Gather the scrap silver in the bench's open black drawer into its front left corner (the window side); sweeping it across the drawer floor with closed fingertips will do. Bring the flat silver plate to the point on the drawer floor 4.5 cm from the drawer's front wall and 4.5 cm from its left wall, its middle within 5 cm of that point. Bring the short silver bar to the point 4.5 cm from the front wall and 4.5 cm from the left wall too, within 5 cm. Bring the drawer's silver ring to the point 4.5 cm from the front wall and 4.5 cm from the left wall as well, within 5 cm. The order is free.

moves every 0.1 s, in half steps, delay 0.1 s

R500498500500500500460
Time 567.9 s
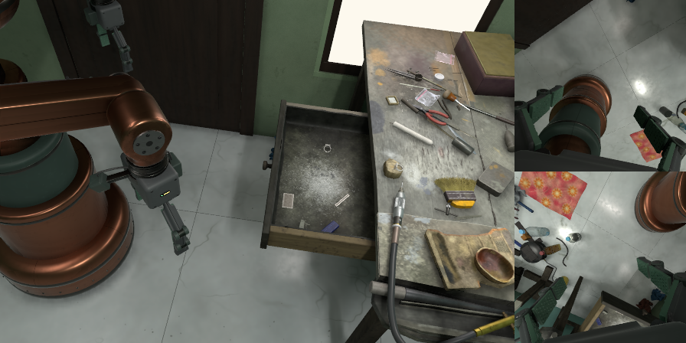C551 R461679358500600500439500579138e377590337 L405695507500600500561500421138e317635517

R510488509500496500460
R528472521498490501460
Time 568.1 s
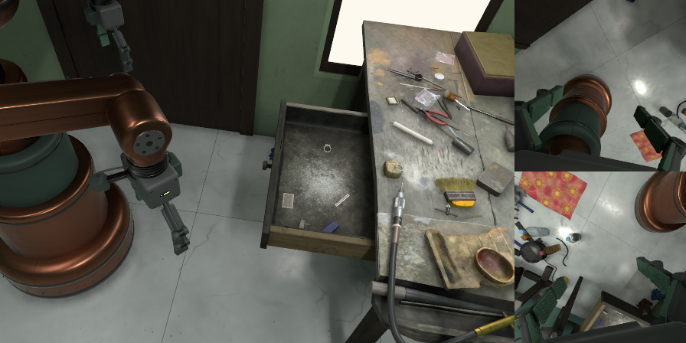C551 R461679358500600500439500579134e377590337 L405695507500600500561500421138e317635517

R552452539497484503460
R574432555495476504460
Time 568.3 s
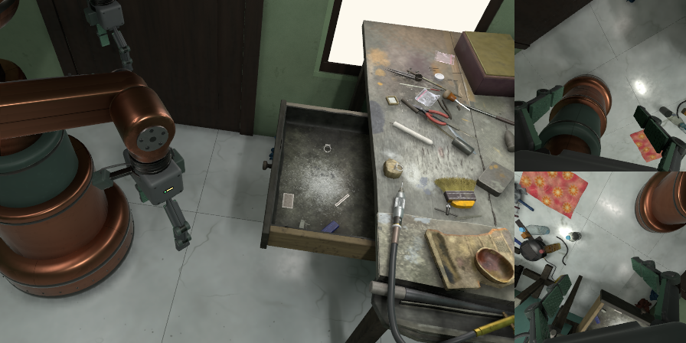C551 R464677359500600500437500578119e378589337 L405695507500600500561500421138e318635517

R591420565496472506460
R597412569495470504460
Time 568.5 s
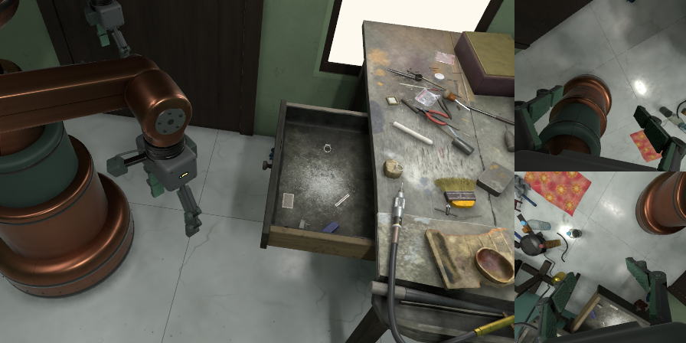C551 R470671363499600499432500573100e385588337 L405695507500600500561500421138e318635517

R597410571495470504460
R595408572495470504460
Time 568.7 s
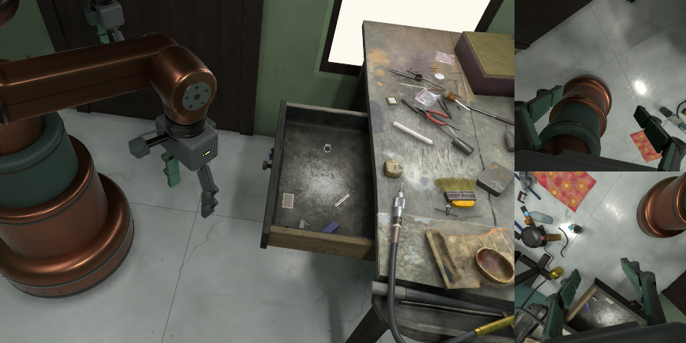C551 R477665369498600497426500568082e394586338 L405695507500600500561500421138e318635517

R595408572495470504460
R597408571493468505460
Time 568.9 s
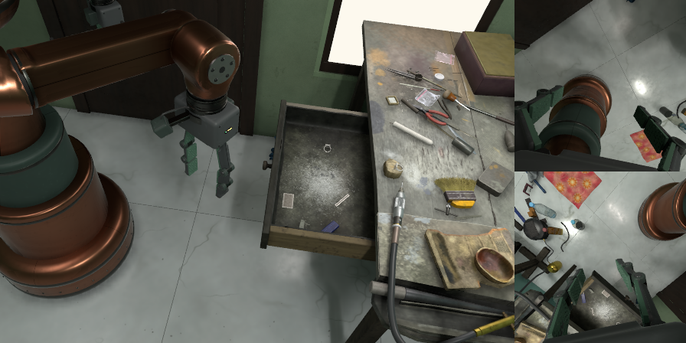C551 R485658374497600496421500561064e403583340 L405695507500600500561500421138e318635517

R597410571493468505460
R597408571493468505460
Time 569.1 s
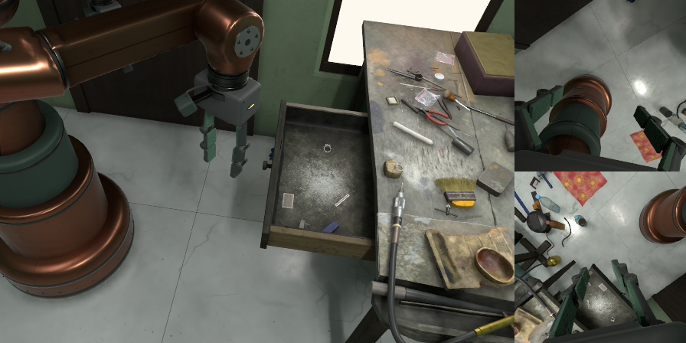C551 R492651380496600494416500554046e412580344 L405695507500600500561500421138e318635517

R597408571494470502460
R597408571494470502500
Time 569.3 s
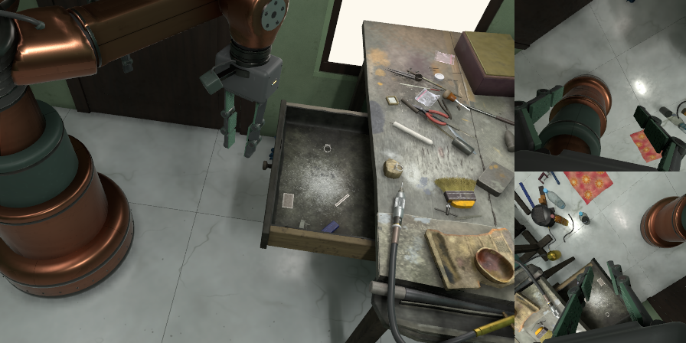C551 R500644385495599491412499547028e422577348 L405695507500600500561500421138e317635517

R595408572494470502500
R596408574494468500500e597450582
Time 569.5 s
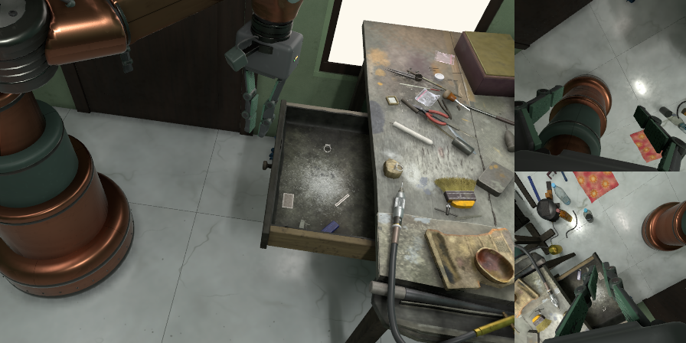C551 R508637390495599490408499540010e430574354 L405695507500600500561500421138e318635517

R596408574494468500500e593446588
R595408572494468500500e588440592
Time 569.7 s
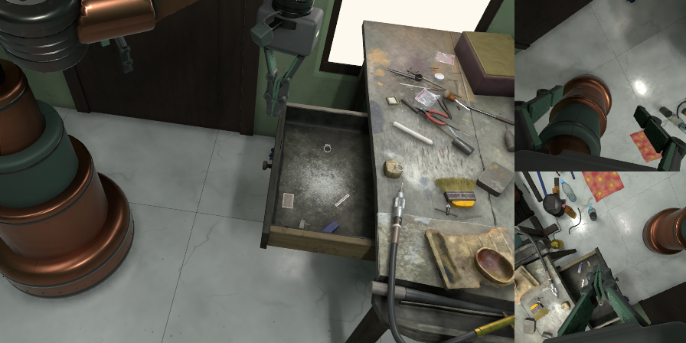C551 R515630396495599487405499532000e438571360 L405695507500600500561500421138e317635517

R589414566494472500500e577442590
R579424557495476498500
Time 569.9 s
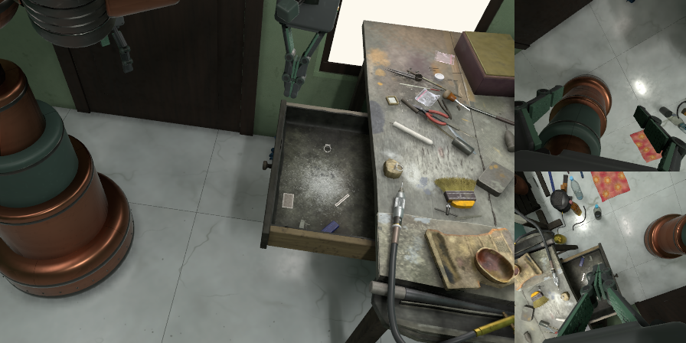C551 R523623402495599485403499523000e445567367 L405695507500600500561500421138e318635517

R558444542495482498500
R534466525
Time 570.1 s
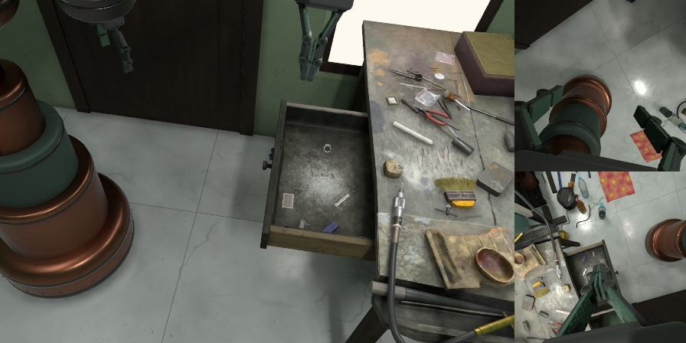C551 R529618406496599484401499517000e451562374 L405695507500600500561500421138e318635517

R513484512499494498500
hold
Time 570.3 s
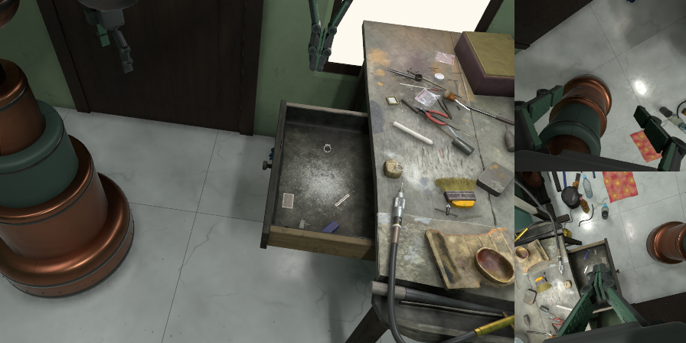C551 R532615408497598483401500514000e454561379 L405695507500600500561500421138e318635517

hold
hold
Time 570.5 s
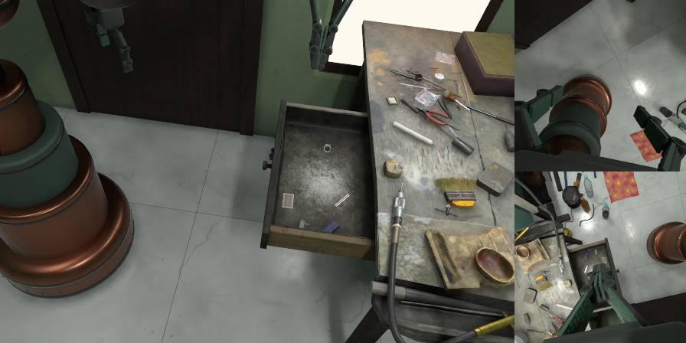C551 R532615408498598483401500513000e454560379 L405695507500600500561500421138e318635517

hold
R500504500 L498504501
R500514500e501518502 L498514501e500514500
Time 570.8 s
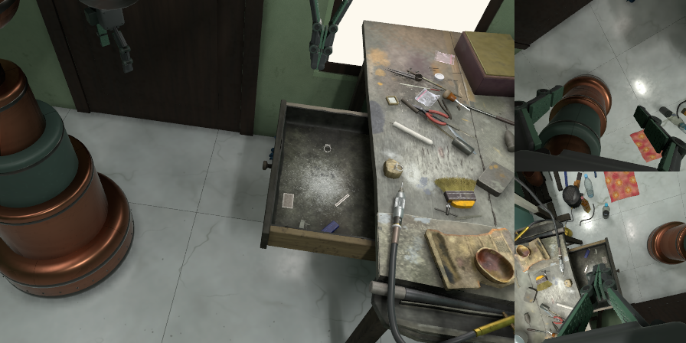C551 R532615408498598483401500513000e454560379 L405695507500600500561500421138e318635517

R500528500e501532504 L498528501e500528500
R498542501e501548504 L498542501e500544500
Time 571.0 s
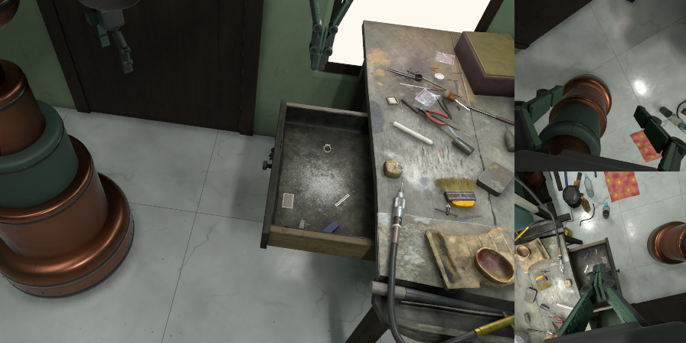C551 R532616408498599483401500513000e454561379 L405696507500600500561500421138e317635517

R498552501e501558502 L500552500e500552500
R498562501e501564502 L500562500e500556500
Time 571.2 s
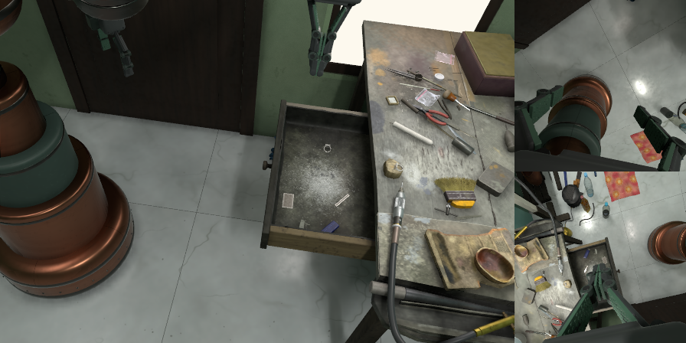C551 R532619408498598483401500513000e454564379 L405700507500600500561500421138e317638517

R498568501e501566502 L500568500e500558500
R500564500e501564502 L500564500e501558502
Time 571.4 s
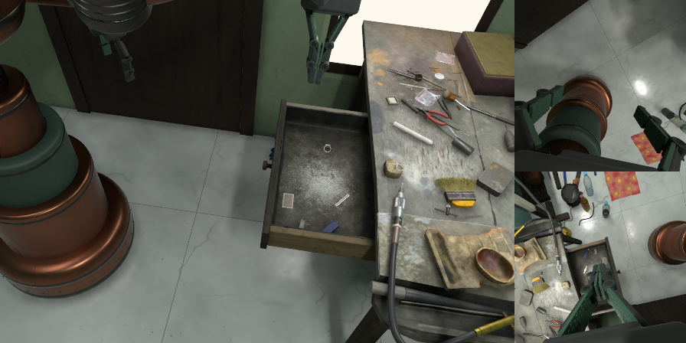C551 R532624408498598483401500513000e454569379 L405705507500600500561500421138e317642517

R501560502e503560501 L498560501e501558502
R500556500e503560501 L498558501e499558503
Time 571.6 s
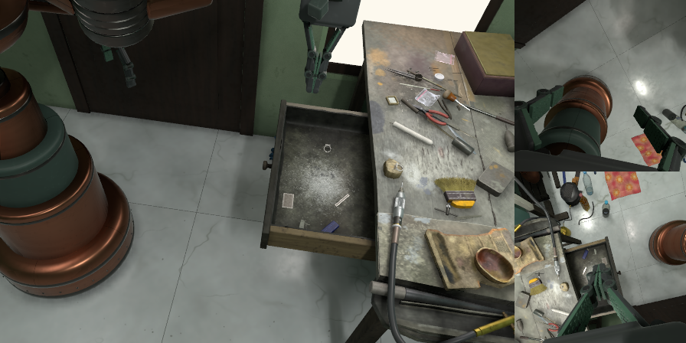C551 R532630408498598483401500513000e454574379 L405710507500600500561500421138e317647517

R498554501e503558501 L498556501e500558500
R500556500e502558499 L498558501e500558500
